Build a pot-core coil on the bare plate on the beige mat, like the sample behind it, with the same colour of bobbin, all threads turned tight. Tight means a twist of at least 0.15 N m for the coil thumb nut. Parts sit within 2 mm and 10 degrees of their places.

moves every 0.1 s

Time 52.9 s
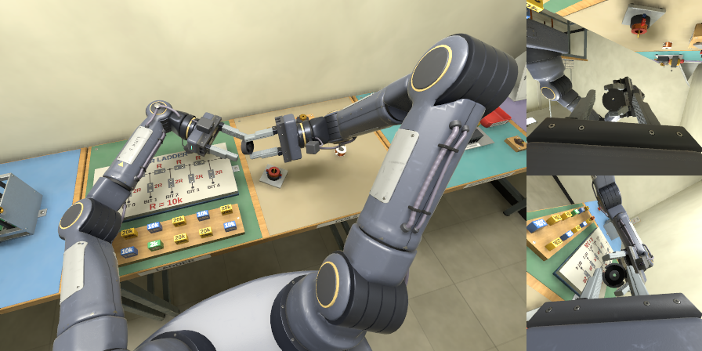C556 R491629360403520489477409535041e566554323 L489632362593517467533499594064e408632308

L513494494
L506496496
hold
L499499499
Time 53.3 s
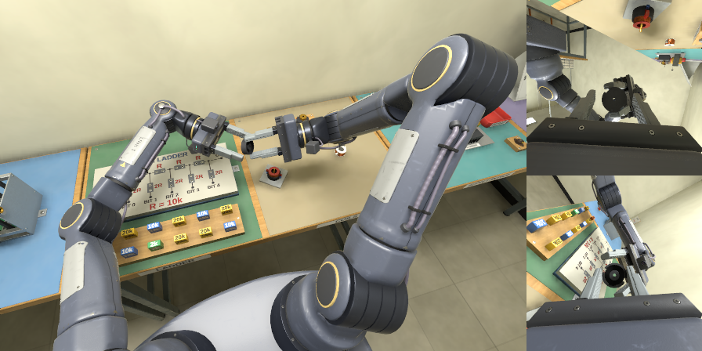C556 R491629360403520489477409535041e566554323 L492631361593517467533499594064e408632308

hold
L500499499500500500473
hold
hold
hold
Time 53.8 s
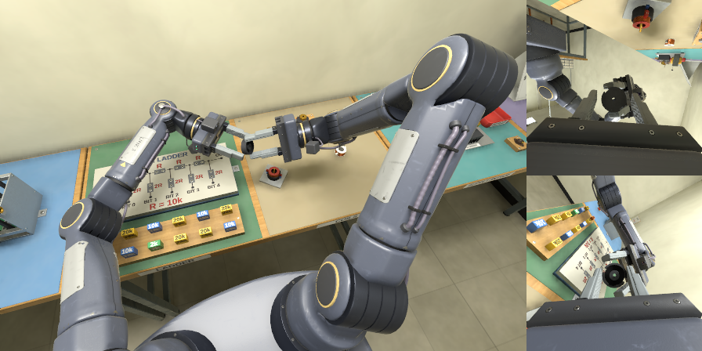C556 R491629360403520489477409535041e566554323 L492631361593517467533499594051e408632308

hold
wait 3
R500499498500500500513 L499500498500500500494
hold
hold
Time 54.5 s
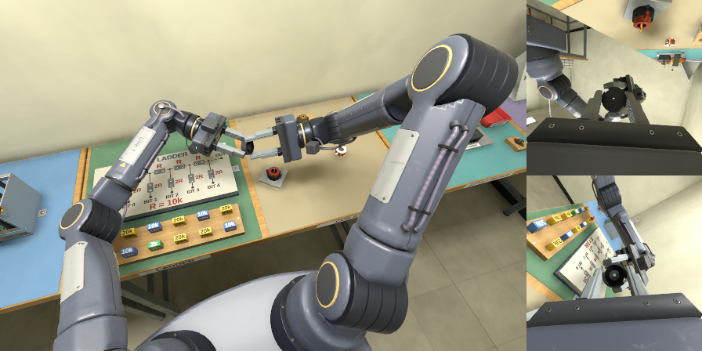C556 R491629360403520489477409535047e566554323 L491631361593517467533500594041e408632308

R500499499
L500499499
hold
R504498498501499500500
R511496497502498499500
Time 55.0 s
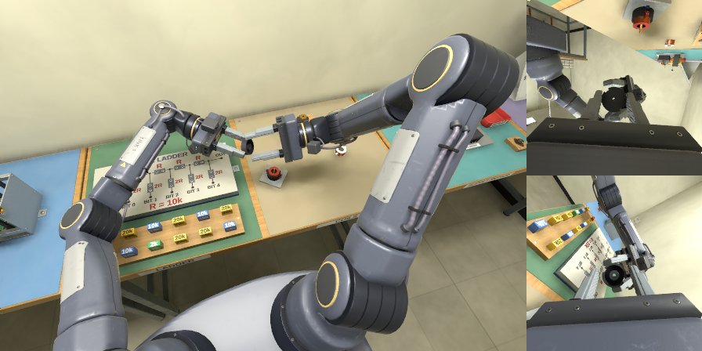C556 R493629359403520489477409534054e566554323 L492631361593517467533500594041e408632308

R516496498505494498500
R516499502508490497500
R513502506510487497500 L498500499501500501500
R509504508512486496500 L495503501503501503500
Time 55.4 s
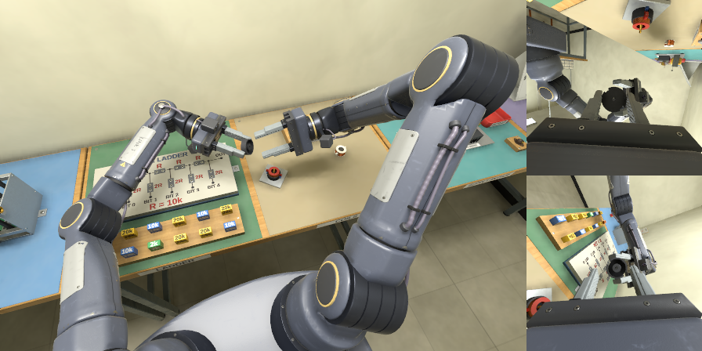C556 R499629361406526477469407519054e566555323 L491632361593518467533499594041e408632308

R506505509513486496500 L495507501506503506500
R505506510512486496500 L499509500509504510500
R505506511512486496500 L504510500512505512500
R505506510512486496500 L505509500513505513500
